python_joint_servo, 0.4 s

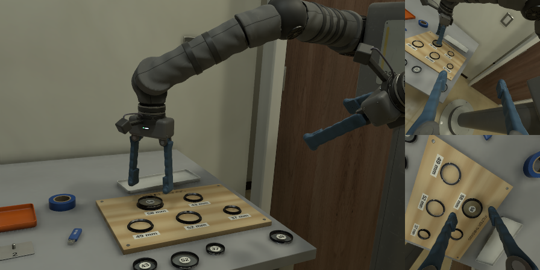R joints 99 -21 137 57 -105 -71 139, 673 -225 69, 0 0 -100, 61 -79 0, 80. L joints 30 42 -21 124 -107 92 -35, 416 77 268, -1 -87 -49, -89 -22 41, 124. Camera 1009 641 429, -46 -85 -25, -88 47 5
right.servo_j([1.726, -0.360, 2.392, 0.993, -1.835, -1.241, 2.419])
right.gripper.move(0.080)
left.servo_j([0.530, 0.733, -0.364, 2.160, -1.861, 1.602, -0.614])
left.gripper.move(0.124)

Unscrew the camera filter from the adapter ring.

right.servo_j([1.682, -0.352, 2.383, 0.959, -1.832, -1.221, 2.422])
right.gripper.move(0.072)
